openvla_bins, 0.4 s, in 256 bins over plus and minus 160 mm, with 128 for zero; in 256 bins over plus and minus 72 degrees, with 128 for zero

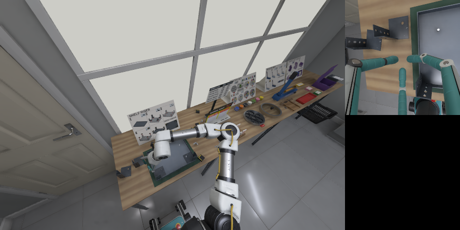R -169 339 795, -41 55 73, 90 38 22, 21, tips 0 -16 199, 15 8 199, -15 9 199. Base. Camera 956, 0 -66 -75

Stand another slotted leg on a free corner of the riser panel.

128 128 128 128 128 128 31 128 128 128 128 128 128 128 128 128 169 146 128
